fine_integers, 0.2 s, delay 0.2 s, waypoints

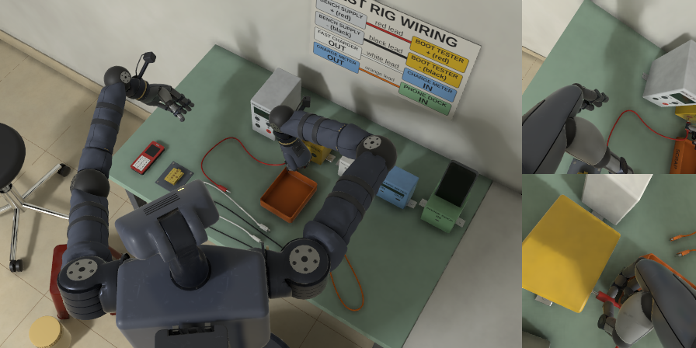R 554 -253 29, 32 28 -90, -60 -68 -42, 0, tips 18 36 105, 19 55 107, 6 45 63, -10 43 56, -22 41 51. L 668 42 152, -50 -69 -52, -80 14 58, 96, tips 15 12 123, 21 -106 124, 4 -106 125, -13 -107 122, -28 -104 102. Base. Camera -406 -136 1569, 51 -1 -86, -8 -100 -3
55378,-25251,2921,-25540,9847,-2803,0,1828,3588,10515,1871,5547,10728,648,4532,6287,-1013,4330,5573,-2174,4143,5092,66840,4239,15166,15909,-14092,1175,9600,1501,1201,12308,2111,-10567,12423,400,-10620,12530,-1256,-10690,12154,-2815,-10437,10222,0,0,0

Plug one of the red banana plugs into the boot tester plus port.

55795,-25642,2963,-25643,9616,-3128,63,2134,5417,9496,2368,3665,9332,648,4544,6294,-1046,4277,5583,-2133,4141,5095,66823,4251,15173,16031,-14167,1229,9600,1501,1196,12309,2111,-10565,12424,400,-10618,12530,-1256,-10691,12154,-2816,-10436,10223,-2,1,3
